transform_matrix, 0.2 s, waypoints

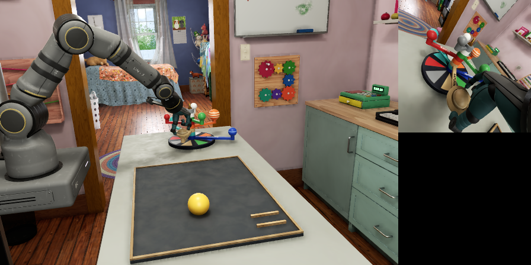R 510 230 91, -6 9 -99, 78 63 2, 39, tips 14 4 98, 13 75 99, 5 37 55. Base. Camera 406 -877 421, 14 95 -29, 99 -16 -5
matrix: -0.626 0.778 -0.057 0.510 0.772 0.628 0.095 0.230 0.110 0.015 -0.994 0.091; gripper: 0.039; thumb: 0.014 0.004 0.098; index: 0.013 0.075 0.099; middle: 0.005 0.037 0.055
base: 0.000 0.000 0.000

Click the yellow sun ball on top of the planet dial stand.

matrix: -0.605 0.794 -0.053 0.509 0.791 0.608 0.068 0.208 0.086 -0.001 -0.996 0.119; gripper: 0.040; thumb: 0.013 0.003 0.099; middle: 0.005 0.036 0.061
